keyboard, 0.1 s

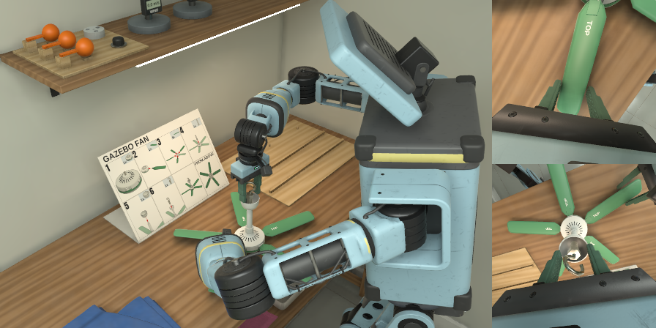R 15 895 1148, 0 100 1, -72 0 -70, 48. L -65 1071 969, 0 94 34, 91 14 -38, 48. Base. Camera 1098, 0 57 82, 100 0 0

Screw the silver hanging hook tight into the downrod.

R> q12
